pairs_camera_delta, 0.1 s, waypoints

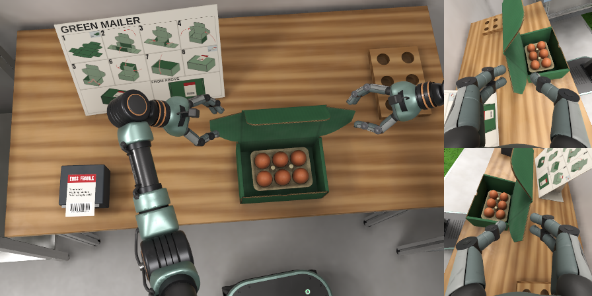R 330 -87 1142, -76 17 63, -20 -98 4, 40, tips 0 -29 145, 12 28 147, -12 28 147. L -18 -63 1134, 76 7 65, -6 100 -4, 40, tips 0 29 146, 12 -28 147, -12 -27 147. Base. Camera 1322, 0 -29 -96

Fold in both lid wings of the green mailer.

R: position x=+31 y=-7 z=+25 rotation rx=-14.7 ry=+10.9 rz=+14.7 grip=+1 thumb thumb_x=+0 thumb_y=+0 thumb_z=+1 index index_x=+0 index_y=+0 index_z=+0 | L: position x=-32 y=-3 z=+23 rotation rx=-15.3 ry=-9.1 rz=-14.7 grip=+1 thumb thumb_x=+0 thumb_y=+1 thumb_z=+0 index index_x=+0 index_y=-1 index_z=+0 middle middle_x=+0 middle_y=-1 middle_z=+0 | base forward=+0 left=+0 turn_left=+0.0
